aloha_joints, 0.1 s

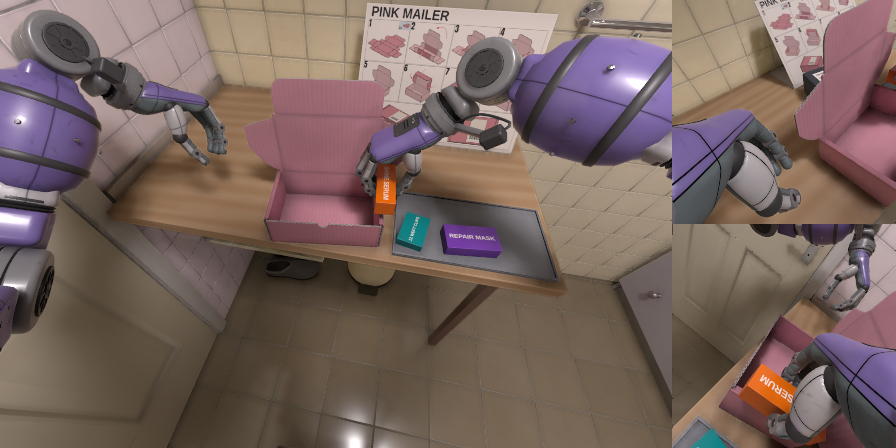R joints 111 34 -89 84 112 -61 -50, 528 -38 930, -1 0 -100, -4 100 0, 29, tips 16 26 124, 21 71 125, 4 71 125, -13 70 122. L joints 67 41 -8 86 68 -94 -2, 552 289 960, -20 -29 -94, -93 37 9, 24, tips 15 -28 124, 21 -66 125, 4 -67 125, -13 -67 121. Torso joints 414. Base. Head 7 53. Camera 166 9 1287, 60 7 -79, 12 -99 0
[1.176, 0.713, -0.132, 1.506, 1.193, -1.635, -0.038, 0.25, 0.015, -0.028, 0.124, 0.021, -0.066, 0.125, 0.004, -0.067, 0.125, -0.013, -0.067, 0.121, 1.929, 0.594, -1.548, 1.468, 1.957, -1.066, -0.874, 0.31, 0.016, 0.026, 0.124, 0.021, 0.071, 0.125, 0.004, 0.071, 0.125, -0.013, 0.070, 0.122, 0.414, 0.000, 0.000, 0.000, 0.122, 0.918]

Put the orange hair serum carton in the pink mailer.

[1.176, 0.713, -0.132, 1.508, 1.194, -1.636, -0.036, 0.25, 0.015, -0.028, 0.124, 0.021, -0.066, 0.125, 0.004, -0.066, 0.125, -0.013, -0.067, 0.121, 1.936, 0.465, -1.561, 1.396, 1.935, -1.036, -0.823, 0.15, 0.016, 0.037, 0.121, 0.021, 0.065, 0.124, 0.004, 0.068, 0.124, -0.012, 0.069, 0.121, 0.414, 0.000, 0.000, 0.000, 0.122, 0.918]
